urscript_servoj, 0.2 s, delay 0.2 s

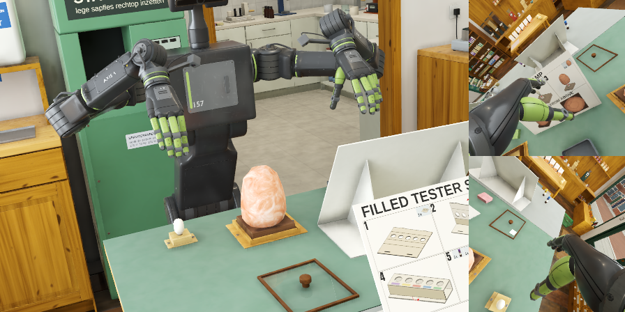R joints 85 46 -57 104 63 -97 48, 531 -213 297, 0 0 -100, 100 0 0, 96, tips 15 -12 123, 21 106 124, 4 106 125, -13 107 122, -28 104 102. L joints 83 53 -52 108 66 -97 45, 507 256 302, 0 0 -100, -100 0 0, 93, tips 52 -12 124, 26 -119 118, 4 -121 123, -14 -115 119, -30 -105 102. Torso joints 459. Base. Camera 1752 -447 676, -91 27 -32, 32 94 -10
servoj([1.4830, 0.7979, -0.9922, 1.8193, 1.0976, -1.6906, 0.8453]) # right
rq_move(0) # right
set_thumb([0.015, -0.012, 0.123]) # right
set_index([0.021, 0.106, 0.124]) # right
set_middle([0.004, 0.106, 0.125]) # right
set_ring([-0.013, 0.107, 0.122]) # right
set_little([-0.028, 0.104, 0.102]) # right
servoj([1.4418, 0.9298, -0.9121, 1.8935, 1.1573, -1.6986, 0.7885]) # left
rq_move(8) # left
set_thumb([0.052, -0.012, 0.124]) # left
set_index([0.026, -0.119, 0.118]) # left
set_middle([0.004, -0.121, 0.123]) # left
set_ring([-0.014, -0.115, 0.119]) # left
set_little([-0.030, -0.105, 0.102]) # left
set_torso([0.459])
set_base([0.000, 0.000, 0.0000])

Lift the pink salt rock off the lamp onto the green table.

servoj([1.4420, 0.9300, -0.9118, 1.8944, 1.1576, -1.6987, 0.7888]) # left
rq_move(122) # left
set_thumb([0.069, -0.087, 0.087]) # left
set_index([0.034, -0.146, 0.094]) # left
set_middle([0.006, -0.156, 0.098]) # left
set_ring([-0.023, -0.147, 0.094]) # left
set_little([-0.049, -0.123, 0.083]) # left
